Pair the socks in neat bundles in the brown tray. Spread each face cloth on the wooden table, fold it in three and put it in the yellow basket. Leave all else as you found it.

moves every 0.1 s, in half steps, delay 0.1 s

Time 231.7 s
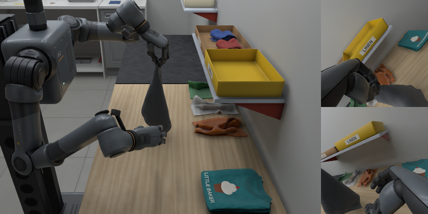C531 R492653459498549587600501502036t517520624i526572625m506573625r485573621e391668440 L500612519502599513402500519000t516456622i524444624m506447623r487450621e466607599

hold
hold
hold
R500500503500498500500 L497498500500506500500
R501500504 L497498500500516500500e492488520
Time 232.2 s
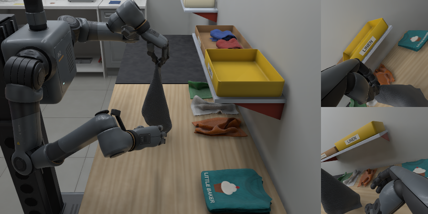C531 R492653459498549587600501502036t517520624i526572625m506573625r485573621e391668440 L500612519503599514402500521000t516456622i524444624m506447623r487450621e466607599

R500498507500498500500 L496498501500526500500e488476531
R499498508502496499500 L492496503500532500500e482472543
R499498508502496499500 L491496501500534500500e481474541
R500498507503496500500 L493496500500536500500e482486533
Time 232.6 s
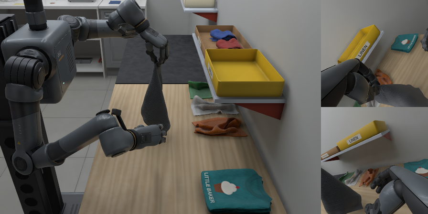C531 R492653460496549587600500505036t517520624i526572625m506573625r485573621e391667440 L499612519505599513408500539000t516456622i524444624m506447623r487450621e464603604

R500498507501496502500 L493498500500536500500
R500498507501496502500 L493496500498536501500
R501496509502496499500 L493494500498536501500
R501496509502496499500 L491496501500536500500
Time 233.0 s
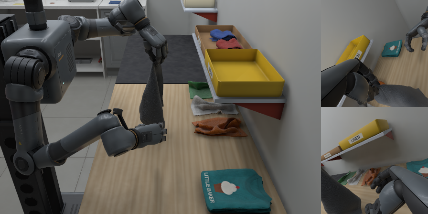C531 R492652462493548588600500508036t517520624i526572625m506573625r485573621e392667440 L497611519509599511424500565000t516456622i524444624m506447624r487450621e460602611

R500496510502496499500 L491496501500536500500
R499498508503494500500 L493496500500536500500
R500498507 L494496502498536501500
R502498506501496502500 L494498502498536501500
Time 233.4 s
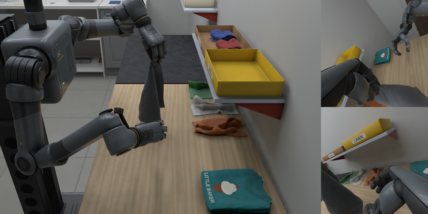C531 R492652464490546588599500511036t517520624i526572625m506573625r485573621e394667440 L495610519512599508444500583000t516456622i524444624m506447624r487450621e457604614

R501498509501496502500 L493496500500536500500
R499498508502496499500 L491496501500536500500
R500498507502496499500 L493496500500536500500
R500498507503496500500 L493496500500536500500
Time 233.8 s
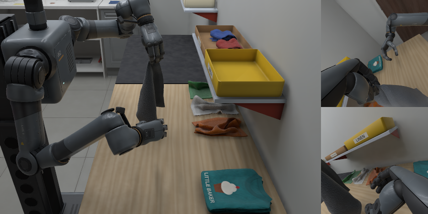C531 R492651466487545588599500514036t517520624i526572625m506573625r485573621e395667440 L494609520514599505468500595000t516456622i524445624m506446624r487450621e456606614

R500498507503496500500 L493496500498536501500
R500498507500496500500 L493496500498536501500
R500496510500496500500 L491496501500536500500
R500496510503496500500 L493496500500536500500
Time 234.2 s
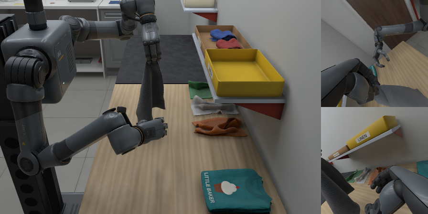C531 R492651467484544588599500517036t517520624i526572625m506573625r485573621e396667440 L492609520514599501494500600000t516456622i524445624m506446624r487450621e457608613

R500498507503496500500 L493496500501536502500m500511495
R500498507503496500500 L493496500501536502500
R500498507503494500500 L494496502500536500500
R501498509 L494496502500536500500r500501500
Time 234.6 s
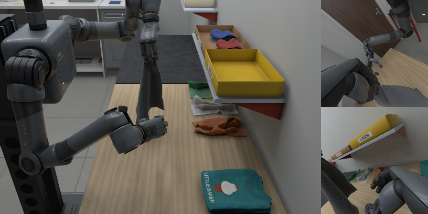C531 R492650469481542589598500521036t517520624i526572625m506573625r485573621e397667440 L491608520514599497521500598000t515456621i524445624m506446624r487450621e459608610

R501498509500496500500 L493496500500536500500
R500498507500496500500 L493496500500536500500
R500498507503496500500 L493496500500536500500
R500498507503496500500 L493496500500536500500
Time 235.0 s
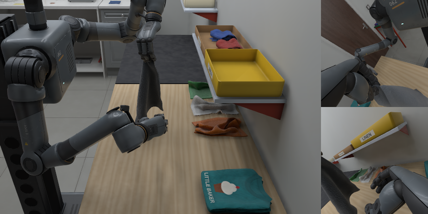C531 R492650471479541588597500524036t517520624i526572625m506573625r485573621e399667440 L489607520513599493547500589000t515456621i524445624m506446624r487451621e461609606

R499498508501496502500 L493496500501536502500
R499496508500496500500 L493496500501536502500
R501496509502496499500 L493498500500536500500e512478486
R501498509503496500500 L494498502500536500500e509466496
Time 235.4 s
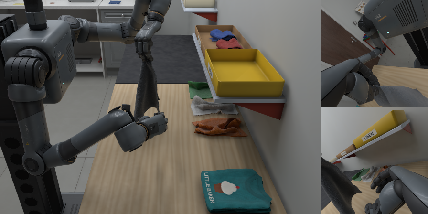C531 R492649473476541588596500526036t517520624i526572625m506573625r485573621e400667440 L488607519510599490569500573000t515456621i524445624m506446624r487451621e464607602

R501498509503496500500 L494496502500536500500e508466497
R499498508501496502500 L493496500500536500500e508466494
R499498508501496502500 L493496500500536500500e509464491
R500498507502496499500 L493496500500536500500e509466486
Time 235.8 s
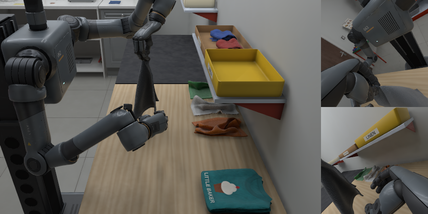C531 R492649475473539588596501529036t517520624i526572625m506573625r485573621e401667440 L486606520508599488586500552000t515456621i524446624m506446624r487451621e466599601

R501496509502494499500 L494496502500536500500e507466490
R500498507 L494496502500534500500e507468490
R499498506501496502500 L496496501501528502500e508472487
R501498504 L496496501501520502500
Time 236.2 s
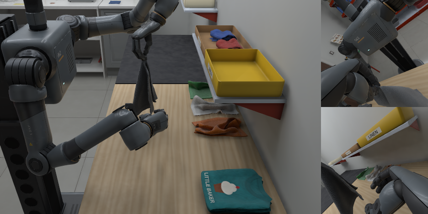C531 R492648476470538587595500533036t517520624i526572625m506573625r485573621e403667440 L485605520504599487596500529000t514456621i524446624m506446624r487451621e468593598

L497500500500510500500
hold
hold
R498498501
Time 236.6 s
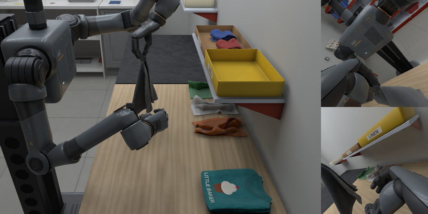C531 R492648476469538587594500533036t517520624i526572625m506573625r485573621e403667440 L485605520504599486597500525000t514456621i524446624m506446624r487451621e468592598

hold
hold
L500498500500502500500
R500502503
